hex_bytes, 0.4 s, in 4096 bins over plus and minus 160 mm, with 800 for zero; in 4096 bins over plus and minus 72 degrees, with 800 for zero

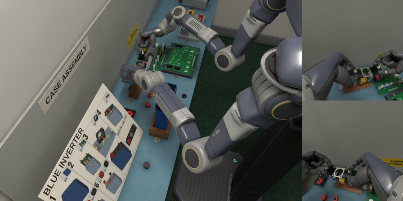R -25 783 886, -28 68 -68, -94 -5 34, 11, tips 15 29 124, 16 64 125, 7 45 63, -10 42 56, -22 42 51. L -58 783 781, 14 69 71, 97 5 -24, 11, tips 15 -28 124, 15 -64 126, 7 -44 63, -10 -42 56, -22 -42 51. Base. Camera 950, 2 79 62, 100 -2 0

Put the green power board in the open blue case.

B5B6CA682800800800FFF8008008008008008008008008008008008008008008009A49144A6800800800FFF800800800800800800800800800800800800800800800800800800
